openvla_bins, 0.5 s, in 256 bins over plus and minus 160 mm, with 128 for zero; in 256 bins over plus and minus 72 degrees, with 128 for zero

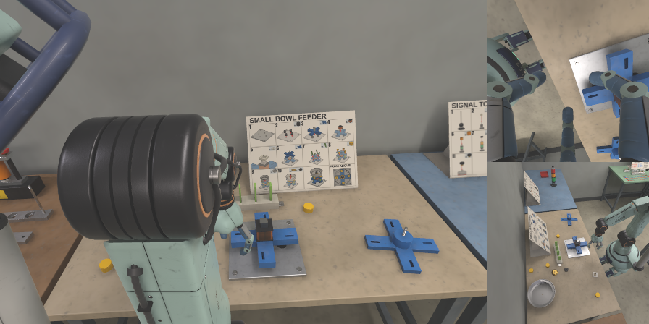R -42 214 723, 5 84 55, 72 -41 56, 67, tips 0 -42 147, 36 21 147, -36 21 146. Base. Camera 718, -5 -84 -54

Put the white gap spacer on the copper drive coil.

48 154 156 128 140 135 119 128 124 128 134 132 130 122 131 130 128 128 128
